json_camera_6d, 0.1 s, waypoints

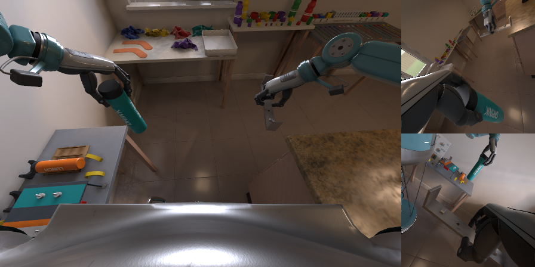R 249 -103 503, 0 54 84, -98 -15 9, 14, tips 16 27 106, 18 68 107, 6 45 63. L -241 -108 386, 0 54 84, -65 64 -41, 47, tips 16 -13 124, 24 -75 126, 6 -76 124. Base. Head 0 57. Camera 1447, 0 -54 -84
{"right": {"position": [0.249, -0.103, 0.503], "rotation": [-0.175, 0.826, -0.535, -0.985, -0.148, 0.092], "gripper": 0.014, "thumb": [0.016, 0.027, 0.106], "index": [0.018, 0.068, 0.107], "middle": [0.006, 0.045, 0.063]}, "left": {"position": [-0.241, -0.108, 0.386], "rotation": [0.762, 0.545, -0.350, -0.648, 0.640, -0.413], "gripper": 0.047, "thumb": [0.016, -0.013, 0.124], "index": [0.024, -0.075, 0.126], "middle": [0.006, -0.076, 0.124]}, "base": [0.000, 0.000, 0.000], "head": [0.002, 1.000]}

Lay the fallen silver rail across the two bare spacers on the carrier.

{"right": {"position": [0.250, -0.102, 0.501], "rotation": [-0.183, 0.827, -0.532, -0.983, -0.156, 0.095], "gripper": 0.000, "thumb": [0.017, 0.037, 0.102], "index": [0.019, 0.058, 0.104], "middle": [0.006, 0.044, 0.063]}, "left": {"position": [-0.241, -0.108, 0.384], "rotation": [0.762, 0.546, -0.348, -0.648, 0.641, -0.412], "gripper": 0.033, "thumb": [0.020, -0.051, 0.114], "index": [0.022, -0.057, 0.121], "middle": [0.006, -0.057, 0.118]}, "base": [0.022, 0.013, 0.017], "head": [0.001, 0.999]}
